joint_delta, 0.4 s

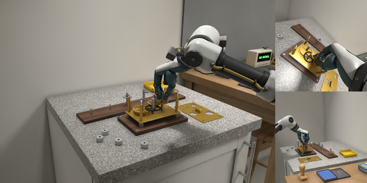R joints 5 26 108 8 -73 28, 480 -388 958, 9 -3 -100, 93 -35 10, 2, tips 15 38 124, 24 55 126, 6 53 125, -10 41 61, -22 40 55. Torso joints 440. Base. Camera 198 306 1227, 45 -83 -32, -88 -48 0

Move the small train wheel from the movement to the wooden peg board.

R525530548529431511498t500504499i499497499m500499500r500500500l501500499 B500500500
